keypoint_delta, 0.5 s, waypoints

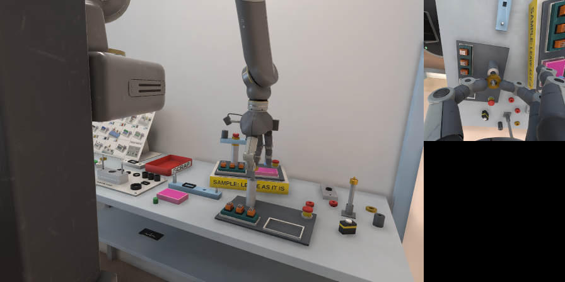R 140 247 785, 1 100 2, 38 -3 93, 21, tips 0 -25 158, 30 95 176, 0 20 161, -30 95 176. Base. Camera 385, 1 21 98, 100 -4 0

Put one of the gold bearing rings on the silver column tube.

R500512499506500514495501487t500508496i500500500m500487494 B500500500
